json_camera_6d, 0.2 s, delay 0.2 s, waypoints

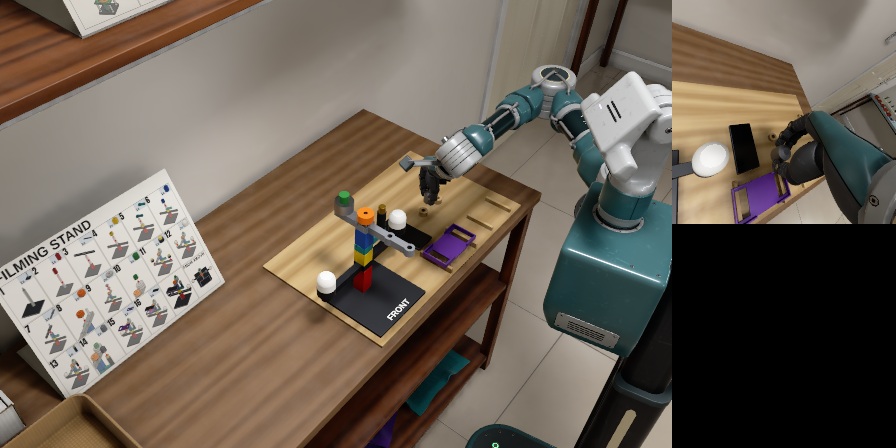R 217 -66 1557, -1 73 69, -13 -68 72, 17, tips 15 31 124, 24 63 125, 6 63 125, -10 42 56, -22 41 51. Base. Camera 1179, 1 -73 -69
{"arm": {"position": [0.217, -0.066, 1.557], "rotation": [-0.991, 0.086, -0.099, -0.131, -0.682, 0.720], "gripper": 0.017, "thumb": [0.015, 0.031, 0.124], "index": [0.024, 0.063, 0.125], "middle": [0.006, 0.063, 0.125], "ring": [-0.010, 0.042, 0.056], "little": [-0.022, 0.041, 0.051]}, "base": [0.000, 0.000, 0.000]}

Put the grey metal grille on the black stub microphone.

{"arm": {"position": [0.179, -0.074, 1.508], "rotation": [-0.943, 0.226, -0.246, -0.334, -0.648, 0.684], "gripper": 0.003, "thumb": [0.017, 0.052, 0.117], "index": [0.022, 0.051, 0.122], "middle": [0.006, 0.053, 0.120], "ring": [-0.010, 0.043, 0.056], "little": [-0.021, 0.041, 0.051]}, "base": [0.000, 0.000, 0.000]}
